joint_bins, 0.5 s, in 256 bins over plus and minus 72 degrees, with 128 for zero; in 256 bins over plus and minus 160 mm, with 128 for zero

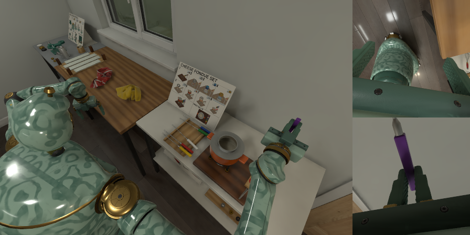R joints 105 104 -78 101 32 -19 -113, 535 -654 388, 95 -30 10, 30 95 -1, 12. L joints 111 70 -88 126 -121 117 -122, 417 297 138, -1 -1 -100, 65 -76 0, 110. Torso joints 218. Base. Camera 59 -458 824, 59 31 -75, 43 -90 -4

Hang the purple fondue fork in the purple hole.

148 129 88 127 87 131 163 0 128 128 128 128 128 128 128 255 128 128 128 128
